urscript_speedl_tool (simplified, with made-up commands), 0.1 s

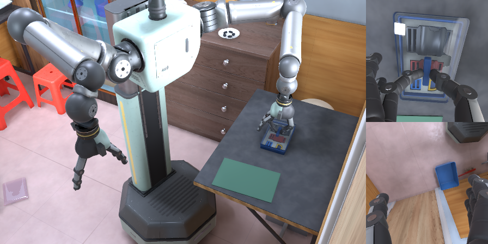R -273 836 744, 0 100 0, 71 0 71, 126, tips 0 -75 145, 23 74 147, 0 74 147, -23 74 147. L 354 1120 1189, 0 100 0, 90 0 -44, 7, tips 0 12 144, 23 -79 145, 0 -12 146, -23 -78 145. Base. Camera 1972, -3 66 75, 100 4 0

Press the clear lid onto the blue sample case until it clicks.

right: speedl(in_tool([0.000, 0.000, 0.000, 0.00, 0.00, 0.00]), a=5)
right: rq_move(0)
right: set_thumb([0.000, 0.000, 0.000])
right: set_index([0.000, 0.000, 0.000])
right: set_middle([0.000, 0.000, 0.000])
right: set_ring([0.000, 0.000, 0.000])
left: speedl(in_tool([0.001, 0.000, 0.021, 0.00, 0.00, 0.00]), a=5)
left: rq_move(255)
left: set_thumb([0.000, 0.000, 0.000])
left: set_index([0.000, 0.000, 0.000])
left: set_middle([0.000, 0.000, 0.000])
left: set_ring([0.000, 0.000, 0.000])
set_base([0.000, 0.000, 0.00])
